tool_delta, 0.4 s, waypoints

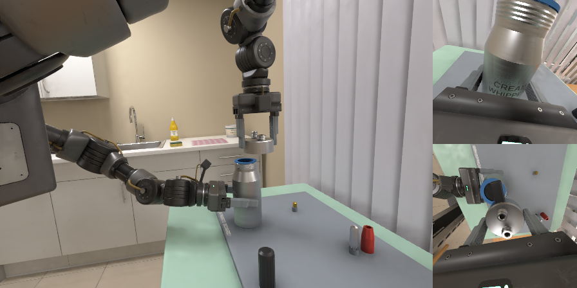R 101 86 536, 0 100 -1, 97 0 25, 76. L 82 248 578, 99 12 2, 2 0 -100, 79. Base. Camera 339, -1 16 99, 100 6 0

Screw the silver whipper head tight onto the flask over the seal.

R549483520499501510490 L500500500500500500490 B500500500
